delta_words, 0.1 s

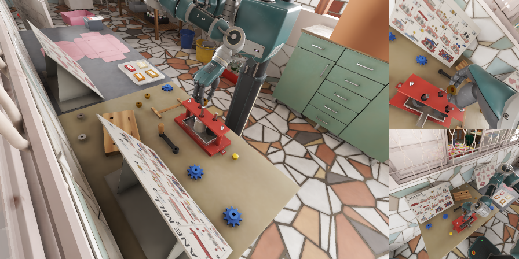R 81 408 566, -1 100 0, -79 -1 -62, 19, tips 15 27 124, 24 61 125, 6 61 126, -10 43 56, -22 42 51. Base. Camera 592, 8 71 70, 99 -11 0

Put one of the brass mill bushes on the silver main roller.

R right 1 down 13 tipaway 0 close 15t501517495i498492497m499492496r500500500l500500500 B500500500
